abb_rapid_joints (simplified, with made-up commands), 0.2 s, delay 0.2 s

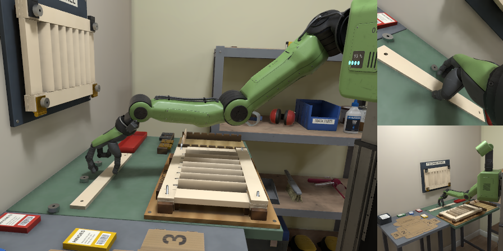R joints 41 17 53 -59 19, 686 -365 22, 1 -3 -100, 90 -45 2, 48, tips 15 16 124, 24 78 125, 6 79 126, -10 40 66. Torso joints 734. Base. Camera 759 488 364, -36 -90 -23, -93 37 4
MoveAbsJ [40.8,17.1,53.3,-59.2,18.9], v10, fine, tool0;
g_MoveTo 47.8;
Set_thumb [15.1,15.6,124.5];
Set_index [23.8,78.3,125.2];
Set_middle [6.1,78.7,125.5];
Set_ring [-9.9,40.1,66.2];
Set_torso [733.7];
Set_base [0.0,0.0,0.0];

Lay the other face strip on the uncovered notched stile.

MoveAbsJ [41.3,16.8,49.0,-55.4,19.1], v100, fine, tool0;
g_MoveTo 47.2;
Set_thumb [15.0,15.9,124.4];
Set_index [23.8,78.3,125.1];
Set_middle [6.0,78.7,125.5];
Set_ring [-9.9,40.2,66.0];
